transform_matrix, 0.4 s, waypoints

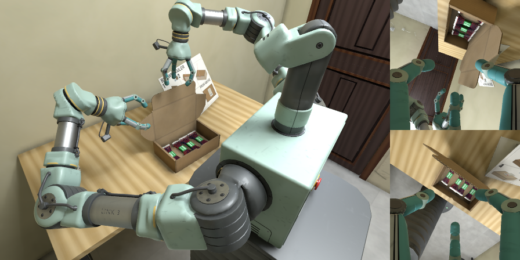R 520 -180 361, 4 15 -99, -10 -98 -15, 75, tips 0 -46 146, 39 23 147, -40 23 147. L 503 26 297, -16 -78 -61, 70 34 -62, 75, tips 0 46 146, 39 -23 146, -39 -23 146. Base. Camera -64 429 773, 49 -61 -62, -78 -63 1
right matrix: 0.994 -0.102 0.040 0.520 -0.107 -0.984 0.145 -0.180 0.024 -0.149 -0.989 0.361; gripper: 0.075; thumb: 0.000 -0.046 0.146; index: 0.039 0.023 0.147; middle: -0.040 0.023 0.147
left matrix: -0.696 0.701 -0.156 0.503 0.522 0.344 -0.781 0.026 -0.494 -0.624 -0.605 0.297; gripper: 0.075; thumb: 0.000 0.046 0.146; index: 0.039 -0.023 0.146; middle: -0.039 -0.023 0.146
base: 0.000 0.000 0.000

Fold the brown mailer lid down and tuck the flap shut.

right matrix: 0.775 -0.632 0.021 0.543 -0.618 -0.749 0.238 -0.278 -0.135 -0.197 -0.971 0.351; gripper: 0.076; index: 0.040 0.023 0.147
left matrix: -0.570 0.802 -0.179 0.597 0.339 0.031 -0.940 0.000 -0.748 -0.597 -0.289 0.249; index: 0.040 -0.023 0.146; middle: -0.040 -0.023 0.146
